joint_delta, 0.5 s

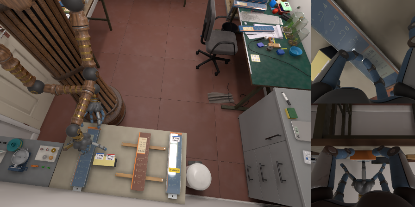R joints -84 -9 27 96 -49 -96 52, 491 -86 50, 60 -54 -60, 79 25 57, 121, tips 0 -48 179, 49 1 179, 1 92 179, -92 -1 179. L joints -32 29 -13 64 6 -80 90, 640 -215 44, 15 -13 -98, -68 -74 0, 195, tips 0 147 156, 12 -1 171, 0 -139 161, -9 3 168. Torso joints 542. Base. Camera 1106 83 1262, -35 26 -90, 59 81 0

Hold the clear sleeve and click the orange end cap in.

R523505496466577546513501t500498500i500499500m500500500r500500500 L498501499476500510500500t500500500i508500507m500499499r492500505 T499 B500500500
